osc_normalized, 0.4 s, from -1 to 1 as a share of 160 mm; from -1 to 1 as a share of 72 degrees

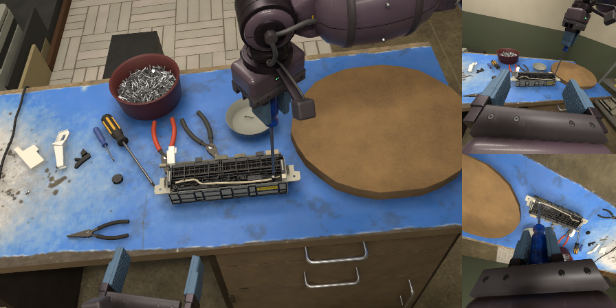R 653 -249 262, 1 0 -100, 22 98 0, 24. L 609 37 236, 55 -84 -1, -84 -55 0, 94. Camera 329 103 801, 47 -37 -80, -73 -67 -11

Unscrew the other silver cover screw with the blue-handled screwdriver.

[-0.003, 0.003, -0.001, 0.005, 0.000, -0.645, 1.00, 0.000, 0.000, 0.000, 0.000, 0.000, 0.000, -0.99]
